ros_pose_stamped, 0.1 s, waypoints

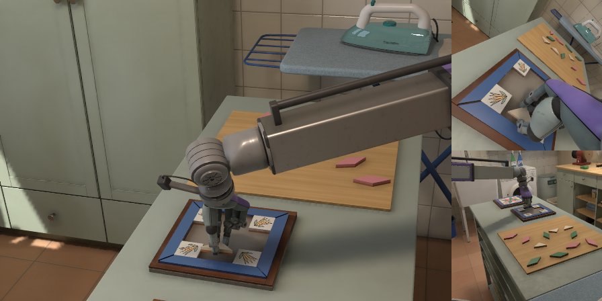R 724 319 45, -2 21 -98, 8 -97 -21, 21, tips 14 28 122, 24 63 123, 6 65 123, -8 28 64, -17 31 57. Base. Camera 285 1260 814, 35 -80 -48, -92 -38 -4
pose: {position: {x: 0.7237, y: 0.3192, z: 0.0450}, orientation: {x: -0.993, y: -0.042, z: 0.008, w: 0.107}}
gripper: {position: 0.0210}
thumb: {thumb_x: 0.0141, thumb_y: 0.0281, thumb_z: 0.1220}
index: {index_x: 0.0240, index_y: 0.0633, index_z: 0.1230}
middle: {middle_x: 0.0060, middle_y: 0.0648, middle_z: 0.1227}
ring: {ring_x: -0.0077, ring_y: 0.0283, ring_z: 0.0640}
little: {little_x: -0.0171, little_y: 0.0315, little_z: 0.0565}
base: {forward: 0.0000, left: 0.0000, turn_left: 0.000}

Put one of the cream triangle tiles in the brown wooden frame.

pose: {position: {x: 0.7255, y: 0.3215, z: 0.0435}, orientation: {x: -0.993, y: -0.048, z: 0.006, w: 0.112}}
gripper: {position: 0.0071}
thumb: {thumb_x: 0.0157, thumb_y: 0.0404, thumb_z: 0.1186}
index: {index_x: 0.0231, index_y: 0.0573, index_z: 0.1211}
middle: {middle_x: 0.0059, middle_y: 0.0593, middle_z: 0.1207}
ring: {ring_x: -0.0078, ring_y: 0.0283, ring_z: 0.0627}
little: {little_x: -0.0155, little_y: 0.0299, little_z: 0.0589}
base: {forward: 0.0001, left: 0.0005, turn_left: 0.000}
